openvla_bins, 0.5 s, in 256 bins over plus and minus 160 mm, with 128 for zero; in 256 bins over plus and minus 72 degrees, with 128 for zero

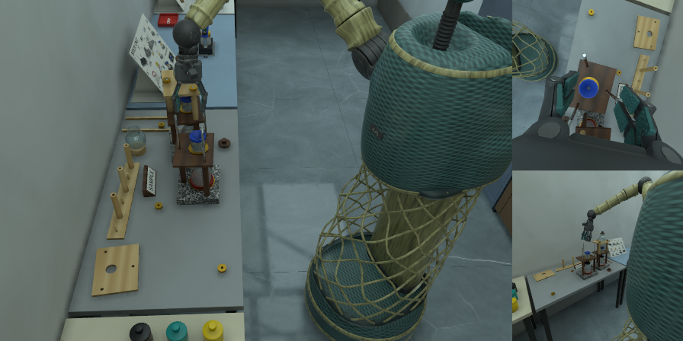R -217 -213 1434, -2 89 45, -100 -1 -3, 72. Base. Camera 1972, 2 -72 -69

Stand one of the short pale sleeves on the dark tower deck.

43 140 112 136 133 133 101 128 128 128
